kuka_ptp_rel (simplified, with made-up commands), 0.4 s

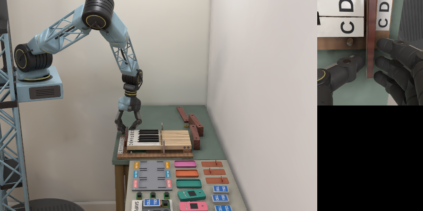R joints 60 58 52 131 -77 44 -110, 482 -109 44, -11 4 -99, -94 32 11, 15, tips 0 -20 175, 30 18 178, 0 18 178, -30 18 178. Torso joints 581. Camera 5 -2009 833, 30 90 -32, 95 -32 0

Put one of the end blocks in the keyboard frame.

PTP_REL {A1 -6.17, A2 1.12, A3 1.00, A4 -0.93, A5 0.16, A6 0.69, A7 6.05}
GRIP(15.2)
